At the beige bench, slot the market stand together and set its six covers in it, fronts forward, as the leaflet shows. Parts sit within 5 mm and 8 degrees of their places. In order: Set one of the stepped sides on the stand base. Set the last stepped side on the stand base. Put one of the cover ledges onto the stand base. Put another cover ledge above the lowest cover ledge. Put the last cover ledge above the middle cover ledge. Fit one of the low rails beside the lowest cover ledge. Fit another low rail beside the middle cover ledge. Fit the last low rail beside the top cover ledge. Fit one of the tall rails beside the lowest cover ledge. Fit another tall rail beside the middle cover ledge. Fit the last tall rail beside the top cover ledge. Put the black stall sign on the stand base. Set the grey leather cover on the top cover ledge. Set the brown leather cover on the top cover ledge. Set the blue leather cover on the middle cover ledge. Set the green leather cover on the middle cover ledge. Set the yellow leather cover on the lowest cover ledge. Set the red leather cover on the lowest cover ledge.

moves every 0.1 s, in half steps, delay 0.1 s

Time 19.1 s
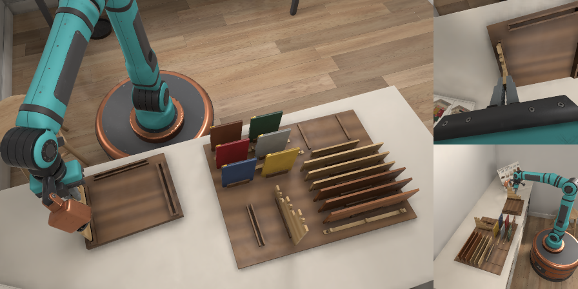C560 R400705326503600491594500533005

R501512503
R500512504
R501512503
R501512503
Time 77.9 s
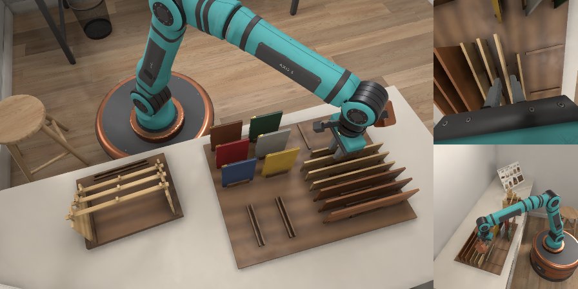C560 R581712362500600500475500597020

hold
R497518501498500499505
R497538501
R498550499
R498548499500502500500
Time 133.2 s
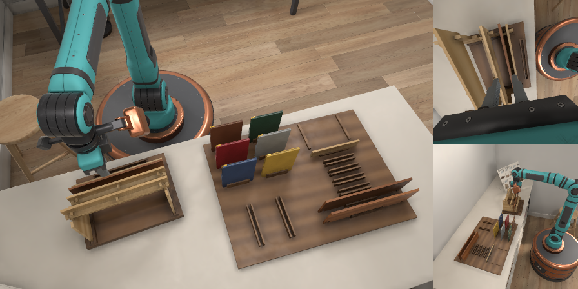C560 R427684339500600500468500595026

R640458494
R647476495
R649490494
R652500492501502498500
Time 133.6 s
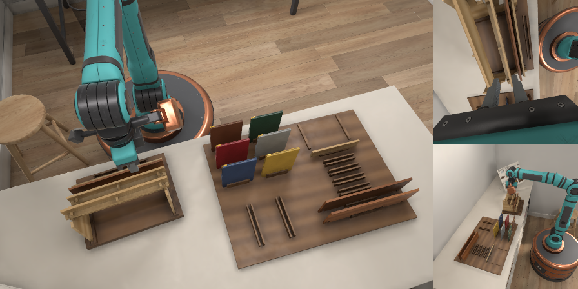C560 R446678338499600500469500595026

R652506492
R652508492
R652510492498502499500
R652510492
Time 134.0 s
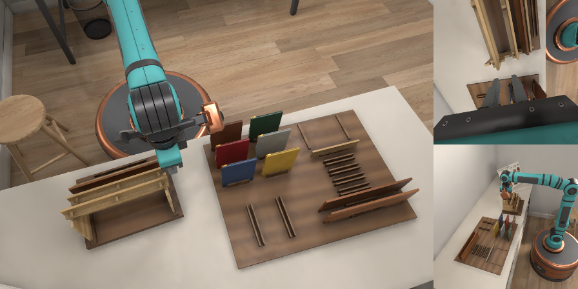C560 R470679336499600500469500595026

R652510492499502497500
R652510492501502498500
R652510492501502498500
R652510492501502498500
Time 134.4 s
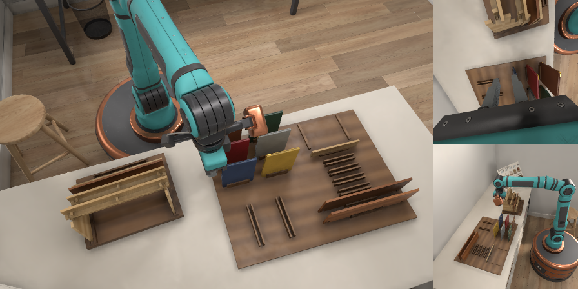C560 R493681335499600500471500596026

R652510492
R649510494499502497500
R649512494
R649512494501502498500
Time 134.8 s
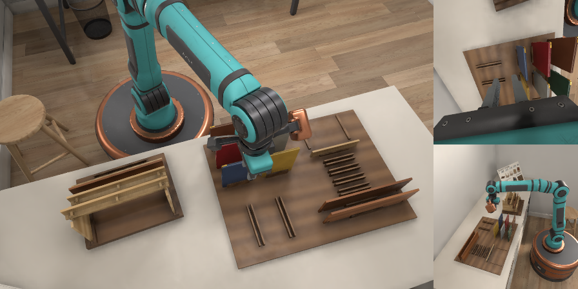C560 R517682333499600500472500596026

R652512492501502498500
R650514492
R650516492498502499500
R647520493498502499500
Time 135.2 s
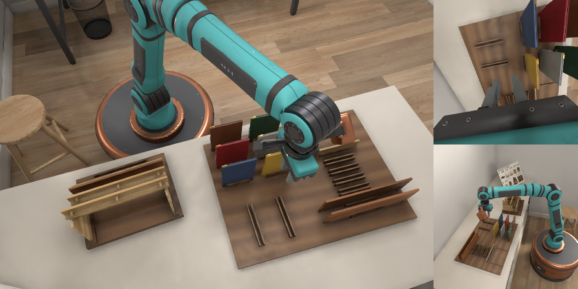C560 R541684332500600500473500596026

R647524493
R646528492501502498500
R642534491501502498500
R637544491
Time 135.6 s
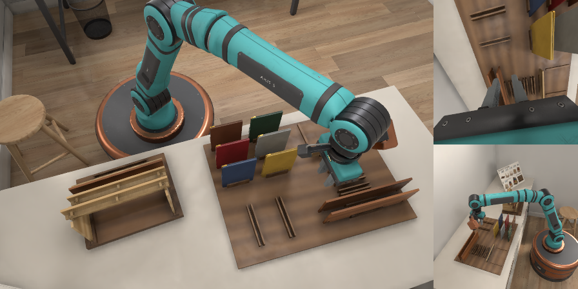C560 R567689330499600500474500597026

R630560494
R614572495
R583576497
R551568497
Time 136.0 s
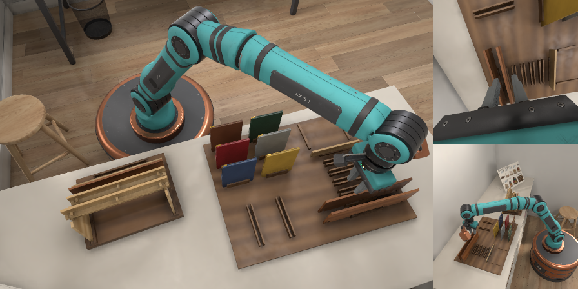C560 R587700329499600500475500597026

R523544501
hold
hold
hold
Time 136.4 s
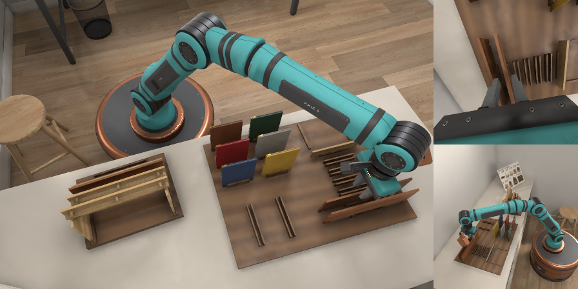C560 R590706329500600500475500597026

R498498499
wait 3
R494496500
hold
R494496500
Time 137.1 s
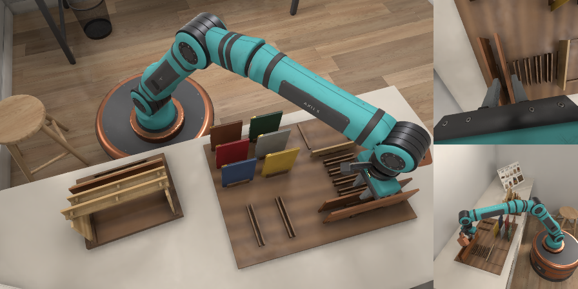C560 R590706329500600500475500597026

hold
hold
R497520501500502500500
R497542501
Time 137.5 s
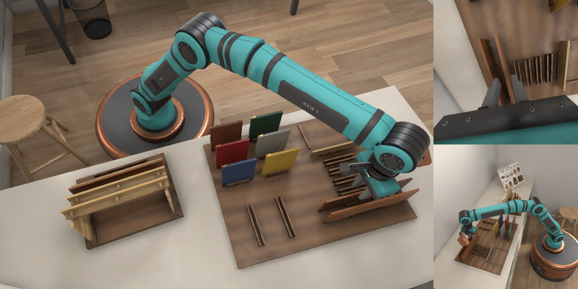C560 R589706329500600500475500597026

R497556501
R497550501
R497532501
R497516501
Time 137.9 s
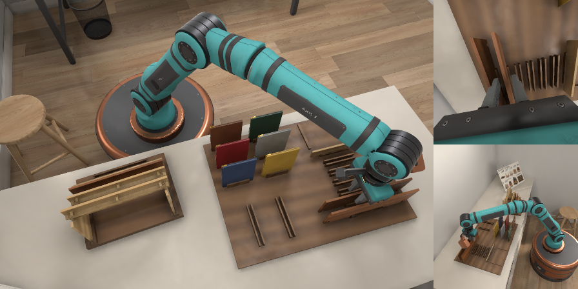C560 R589714329500600500475500597026

hold
hold
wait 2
R497496501500500500474
hold
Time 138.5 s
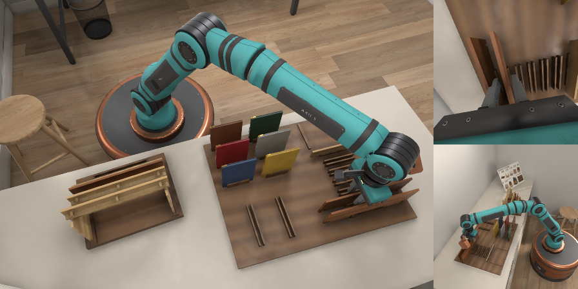C560 R589716329500600500475500597026

hold
hold
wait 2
R497484501
R497460501
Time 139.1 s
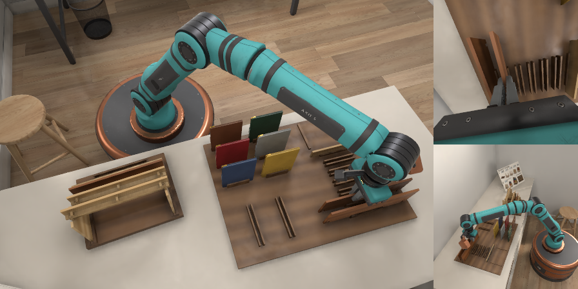C560 R589716329500600500475500597005

R496426500
R491392501
R476372501
R452368500
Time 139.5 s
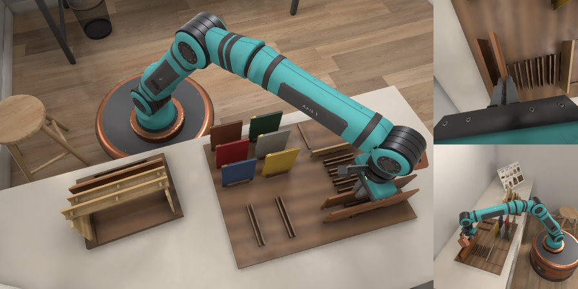C560 R589707329500600500475500597005

R423378499
R397396499
R379416501
R366432500500498500500
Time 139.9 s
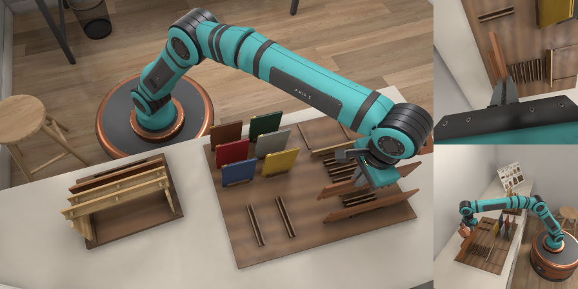C560 R580688329500600500475500597005

R360446499
R354456499
R354464499500498500500
R351468500
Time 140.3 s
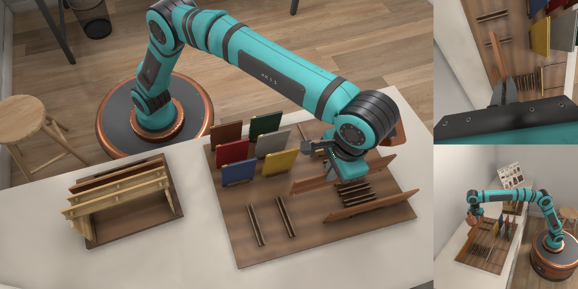C560 R556678328500600500474500597005

R352472498500498500500
R351472500500498500500
R352474498
R351474500499498502500
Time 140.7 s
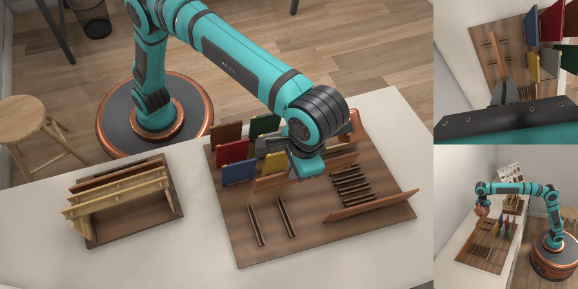C560 R535675328500600500473500596005

R350474497499498502500
R351472500499496502500
R352472498
R351474500
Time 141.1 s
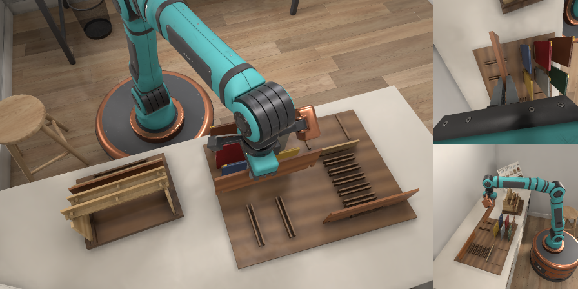C560 R512671327500600500472500596005

R352474498500498500500
R351474500
R352474498500498500500
R351474500499498502500
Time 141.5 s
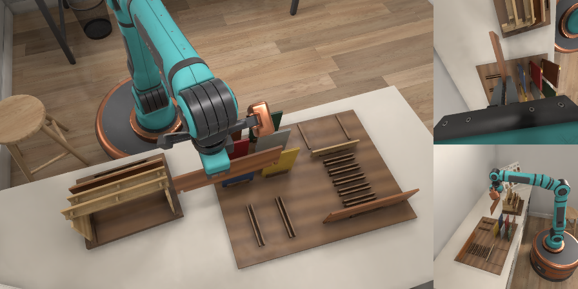C560 R489667327501600500470501596005

R352474498
R353472501499498502500
R354474499
R354474499501498503500
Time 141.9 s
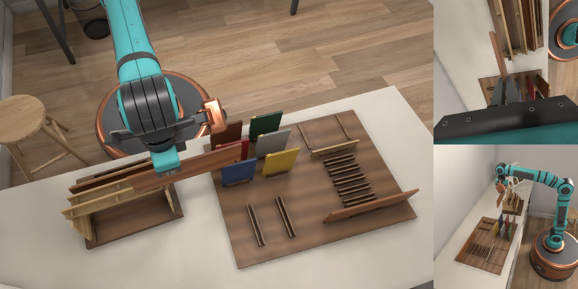C560 R465663327501600499469501595005

R352478498501498503500
R351486500
R357510500500498500500
R369542499
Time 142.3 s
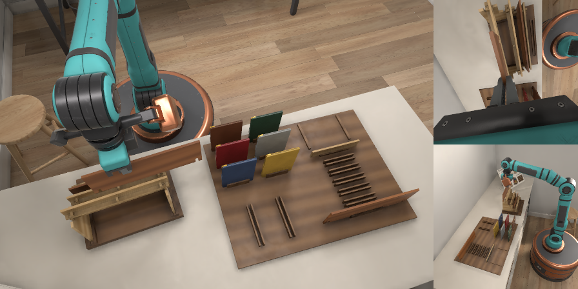C560 R442660326500600500468500595005

R392576500
R420606500
R450614501
R473606502499500502500
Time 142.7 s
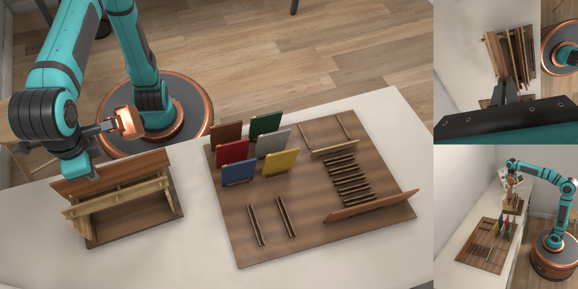C560 R424670326501600500467500595005

R488578502
R497544503
hold
hold
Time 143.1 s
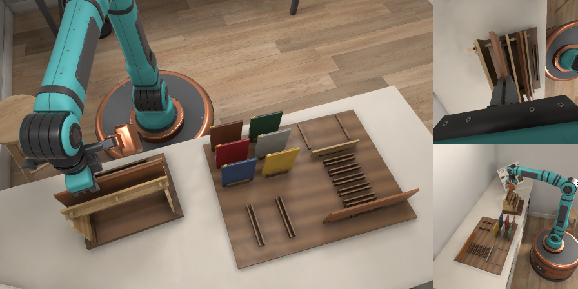C560 R420685325500600500467500595005

hold
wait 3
R505498504
hold
hold
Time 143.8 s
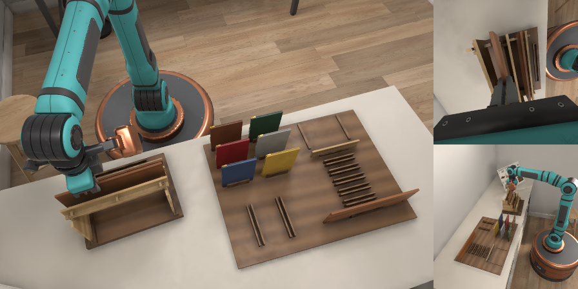C560 R420685325500600500467500595005

hold
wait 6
R500498504
R500502506
R499506508
